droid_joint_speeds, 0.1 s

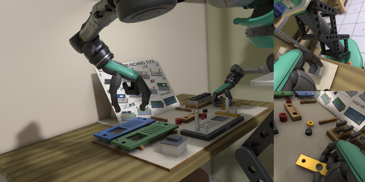R joints 22 23 22 54 55 -92 -65, 426 -377 808, -27 32 -91, 76 65 0, 12, tips 18 28 107, 18 65 108, 6 44 68, -10 41 61, -21 40 54. L joints 60 83 -71 104 118 -92 -111, 310 350 1004, 0 0 -100, 64 77 0, 52, tips 15 -13 124, 24 -81 126, 6 -81 125, -10 -40 66, -21 -39 59. Torso joints 363. Base. Camera -220 815 1178, 72 -67 -18, -69 -72 -9

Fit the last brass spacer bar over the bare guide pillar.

[-0.03, -0.01, 0.01, 0.06, 0.01, -0.02, 0.02, 1.00, 0.000, 0.000, 0.000, 0.000, 0.000, 0.000, 0.000, 0.000, -0.015, 0.000, 0.000, 0.000, 0.000, 0.000, 0.000, 0.00, 0.00, 0.00, 0.00, 0.00, 0.00, 0.00, 0.45, 0.000, 0.000, 0.000, 0.000, 0.000, 0.000, 0.000, 0.000, 0.000, 0.000, 0.000, 0.000, 0.000, 0.000, 0.000, 0.000, 0.000, 0.000, 0.00]
